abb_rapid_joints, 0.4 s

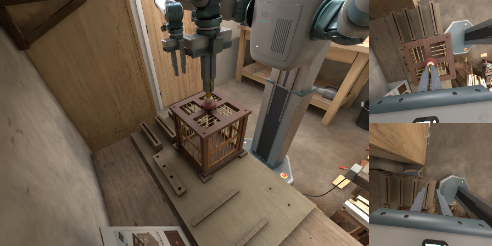R joints 108 51 -103 129 -81 83 -18, 469 -233 246, 0 0 -100, -100 -8 0, 32. L joints 125 28 -116 110 117 -74 161, 535 110 333, 0 0 -100, -100 0 0, 5. Torso joints 793. Base. Camera 826 526 623, -31 -69 -65, -87 48 -9
T_ROB_R: MoveAbsJ [107.7,50.7,-103.4,129.0,-81.4,83.1,-17.8], vmax, fine, tool0;
T_ROB_R: g_MoveTo 32.4;
T_ROB_L: MoveAbsJ [125.3,27.6,-115.6,110.2,117.3,-73.7,161.4], vmax, fine, tool0;
T_ROB_L: g_MoveTo 5.4;
Set_torso [792.8];
Set_base [0.0,0.0,0.0];

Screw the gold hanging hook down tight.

T_ROB_R: MoveAbsJ [107.6,50.7,-103.5,129.1,-81.5,83.1,-17.8], vmax, fine, tool0;
T_ROB_L: MoveAbsJ [119.9,29.5,-108.3,110.4,113.4,-79.2,115.2], vmax, fine, tool0;
T_ROB_L: g_MoveTo 0.8;
Set_base [0.1,0.0,0.0];
